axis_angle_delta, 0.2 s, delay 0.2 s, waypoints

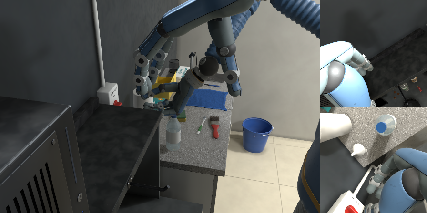R 842 -157 336, 95 27 -16, -12 -15 -98, 29, tips 27 47 198, 42 102 199, 11 102 199, -19 65 107. L 580 381 703, 0 0 -100, -100 0 0, 154, tips 26 17 196, 37 -167 198, 7 -168 200, -22 -169 194. Camera 499 954 970, 22 -84 -49, -97 -25 0

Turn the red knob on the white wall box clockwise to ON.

right position: 0.0 0.3 -0.8; rotation: 0.68 0.05 -0.74 8.2; gripper: 2.8; thumb: 0.0 0.0 0.0; index: 0.0 0.0 0.1; middle: 0.0 0.0 0.0; ring: -0.1 0.0 0.0
left position: 0.0 0.0 0.0; rotation: 0.88 -0.21 0.42 0.1
